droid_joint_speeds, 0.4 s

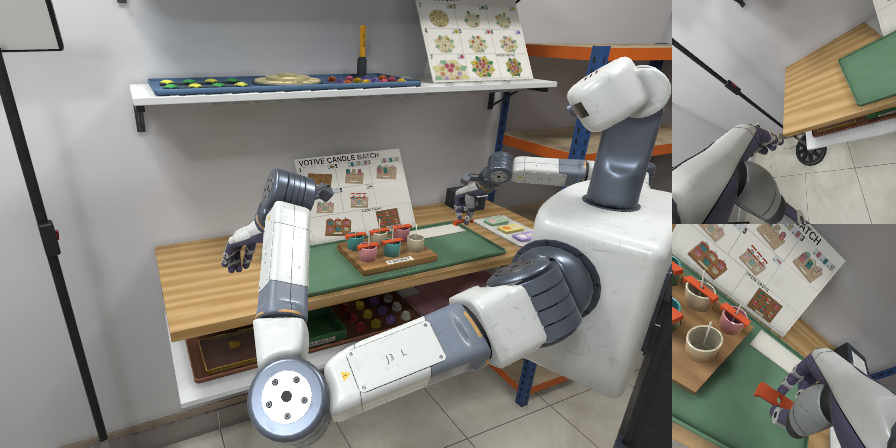R joints 73 84 -75 109 -122 64 -126, 525 -475 126, 0 0 -100, 92 -38 0, 6, tips 15 31 124, 16 60 125, 6 44 67, -10 42 59, -21 41 54. L joints 55 57 -29 115 59 -97 36, 539 317 236, 0 0 -100, -100 0 0, 96, tips 15 12 123, 21 -106 124, 4 -106 125, -12 -107 122, -28 -104 102. Torso joints 701. Base. Camera -95 791 675, 63 -68 -39, -73 -68 2

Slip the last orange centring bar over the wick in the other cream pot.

[0.31, -0.57, -0.12, -0.20, -0.08, 0.36, 0.23, 1.00, 0.000, 0.000, 0.000, 0.000, 0.000, 0.000, 0.000, 0.000, 0.000, 0.000, 0.000, 0.000, 0.000, 0.000, 0.000, 0.02, 0.00, 0.00, 0.00, 0.01, -0.02, 0.00, 0.00, 0.000, 0.000, 0.000, 0.000, 0.000, 0.000, 0.000, 0.000, 0.000, 0.000, 0.000, 0.000, 0.000, 0.000, 0.000, -0.006, 0.000, 0.000, 0.000]
